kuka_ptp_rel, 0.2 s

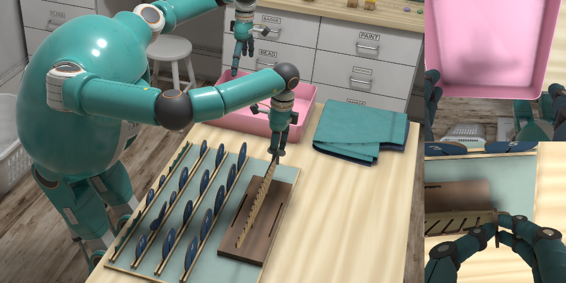R joints 111 39 -74 67 100 -91 -39, 584 -58 128, -1 8 -100, 0 100 8, 0, tips 0 -7 145, 12 9 146, -12 9 146. L joints 78 85 -28 124 -71 109 -28, 372 287 189, 1 0 -100, 0 -100 0, 126, tips 0 75 145, 12 -74 147, -12 -74 147. Torso joints 439. Base. Camera 830 -1384 1062, -25 78 -57, 94 33 4

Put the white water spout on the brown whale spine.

R: PTP_REL {A1 0.15, A2 0.05, A3 0.11, A4 -0.01, A5 0.07, A6 -0.20, A7 0.01}
R: GRIP(1.6)
R: SET_thumb({thumb_x 0.0, thumb_y -7.5, thumb_z 2.2})
R: SET_index({index_x 0.0, index_y 7.3, index_z 2.1})
R: SET_middle({middle_x 0.0, middle_y 7.3, middle_z 2.1})
L: PTP_REL {A1 0.01, A2 0.02, A3 0.01, A4 0.05, A5 0.03, A6 -0.01, A7 0.04}
